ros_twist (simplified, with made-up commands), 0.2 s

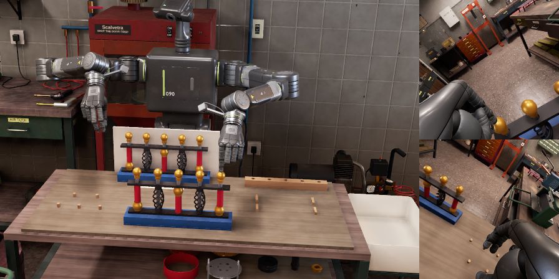R 471 -221 1135, 0 14 -99, 100 0 0, 37, tips 15 20 124, 24 73 125, 6 73 125, -10 40 66, -21 39 59. L 675 201 1088, 22 -9 -97, -98 -2 -22, 0, tips 21 -44 80, 17 -47 124, 6 -44 74, -10 -40 66, -22 -39 60. Base. Camera 2193 250 1755, -93 -6 -35, -7 100 3

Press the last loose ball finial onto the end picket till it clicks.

right_twist: {linear: {x: 0.011, y: 0.003, z: -0.004}, angular: {x: 0.00, y: 0.01, z: 0.00}}
right_gripper: {position: 0.038}
right_thumb: {thumb_x: 0.000, thumb_y: 0.000, thumb_z: 0.000}
right_index: {index_x: 0.000, index_y: 0.000, index_z: 0.000}
right_middle: {middle_x: 0.000, middle_y: 0.000, middle_z: 0.000}
right_ring: {ring_x: 0.000, ring_y: 0.000, ring_z: 0.000}
right_little: {little_x: 0.000, little_y: 0.000, little_z: 0.000}
left_twist: {linear: {x: 0.014, y: 0.006, z: 0.091}, angular: {x: 0.00, y: 0.00, z: 0.00}}
left_gripper: {position: 0.000}
left_thumb: {thumb_x: 0.000, thumb_y: 0.000, thumb_z: 0.000}
left_index: {index_x: 0.002, index_y: 0.005, index_z: -0.004}
left_middle: {middle_x: 0.000, middle_y: 0.000, middle_z: 0.000}
left_ring: {ring_x: 0.000, ring_y: 0.000, ring_z: 0.000}
left_little: {little_x: 0.000, little_y: 0.000, little_z: 0.000}
cmd_vel: {linear: {x: 0.000, y: 0.000}, angular: {z: 0.00}}
